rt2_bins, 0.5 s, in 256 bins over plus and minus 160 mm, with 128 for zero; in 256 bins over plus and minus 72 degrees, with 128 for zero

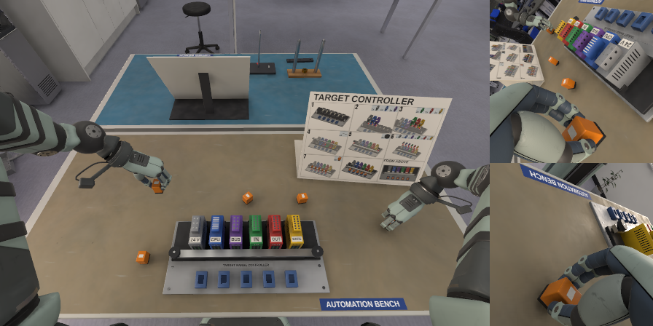R 387 -444 851, 1 0 -100, -50 87 -1, 17, tips 13 25 104, 20 54 105, 6 54 105, -8 34 51. L 447 238 976, 1 -1 -100, 0 100 -1, 17, tips 14 -24 104, 20 -54 105, 6 -53 105, -8 -36 46. Base. Head 0 53. Camera 130 -1 1492, 60 0 -80, 0 -100 0

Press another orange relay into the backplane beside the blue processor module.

0 128 128 145 128 128 128 248 128 128 128 128 128 128 128 128 128 128 128 126 128 128 128 128 128 128 249 128 128 128 128 128 128 128 128 128 128 128 128 128 128 128 128 128
